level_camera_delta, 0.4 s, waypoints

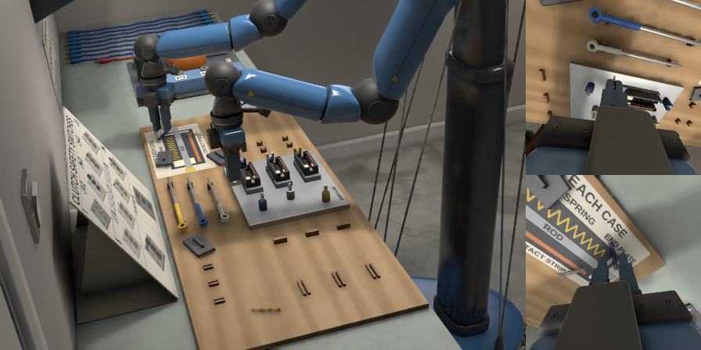R -347 848 1761, 0 100 0, -95 0 32, 20. L -130 786 1366, 0 100 -1, -29 1 96, 1. Base. Camera 890, -4 50 86, 100 8 0

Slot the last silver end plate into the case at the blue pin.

R500500500500500500500 L515498604501503499499 B500500500
